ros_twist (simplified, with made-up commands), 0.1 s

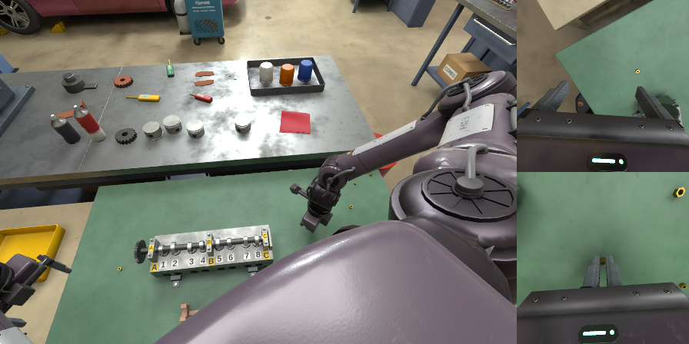R 271 -379 36, 0 0 -100, 32 -95 0, 9. L 479 304 182, 0 0 -100, 50 -87 0, 110. Base. Head -36 54. Camera 114 -45 792, 47 -34 -81, -59 -81 0

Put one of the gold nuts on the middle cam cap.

right_twist: {linear: {x: 0.038, y: 0.139, z: 0.158}, angular: {x: -0.01, y: 0.03, z: 0.67}}
right_gripper: {position: 0.000}
left_twist: {linear: {x: -0.003, y: 0.001, z: 0.002}, angular: {x: 0.00, y: 0.00, z: 0.00}}
left_gripper: {position: 0.110}
cmd_vel: {linear: {x: 0.000, y: 0.000}, angular: {z: 0.00}}
head: {pan: 0.00, tilt: 0.00}
